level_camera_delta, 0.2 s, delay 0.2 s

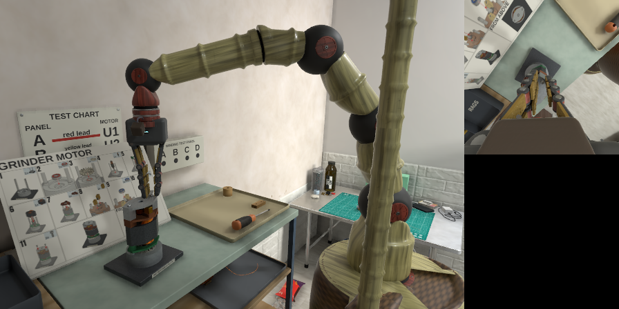R -208 249 699, 0 100 1, 100 0 8, 15. Camera 440, 0 22 97, 100 0 0

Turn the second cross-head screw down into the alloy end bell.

R495501497500388499500
